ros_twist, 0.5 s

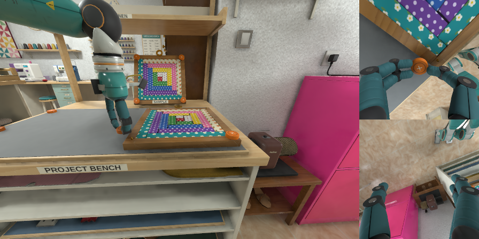R 294 -418 335, 0 0 -100, 0 100 0, 126, tips 0 -75 146, 12 74 147, -12 74 147. L 419 265 49, 2 2 -100, -57 -82 -2, 24, tips 0 22 129, 12 -20 130, -12 -19 130. Base. Head 18 22. Camera 188 28 197, 88 28 -37, 30 -95 0

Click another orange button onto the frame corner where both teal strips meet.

right_twist: {linear: {x: 0.000, y: 0.000, z: 0.000}, angular: {x: 0.00, y: 0.00, z: 0.00}}
right_gripper: {position: 0.126}
right_thumb: {thumb_x: 0.000, thumb_y: 0.000, thumb_z: 0.000}
right_index: {index_x: 0.000, index_y: 0.000, index_z: 0.000}
right_middle: {middle_x: 0.000, middle_y: 0.000, middle_z: 0.000}
left_twist: {linear: {x: -0.024, y: -0.062, z: 0.003}, angular: {x: -0.04, y: 0.02, z: 0.13}}
left_gripper: {position: 0.010}
left_thumb: {thumb_x: 0.000, thumb_y: 0.000, thumb_z: 0.000}
left_index: {index_x: 0.000, index_y: 0.000, index_z: 0.000}
left_middle: {middle_x: 0.000, middle_y: 0.000, middle_z: 0.000}
cmd_vel: {linear: {x: 0.000, y: 0.000}, angular: {z: 0.000}}
head: {pan: 0.00, tilt: 0.00}
